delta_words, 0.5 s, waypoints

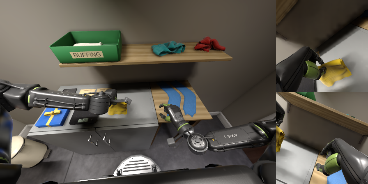R 133 470 276, -38 73 57, -6 -64 77, 17, tips 15 24 124, 15 69 125, 6 43 74, -10 40 66, -22 39 59. L -136 456 328, -1 99 16, 8 16 -98, 0, tips 15 -40 123, 17 -55 123, 7 -45 62, -10 -43 56, -22 -42 51. Base. Camera 1380, 0 74 67, 100 0 0

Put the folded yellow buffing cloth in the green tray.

R right 0 close 1t500500500i500500500m500500500r500500500l500500500 L left 76 up 187 near 14 tipaway 1t500495498i501505498m500500501r500500500l501501501 B500500500
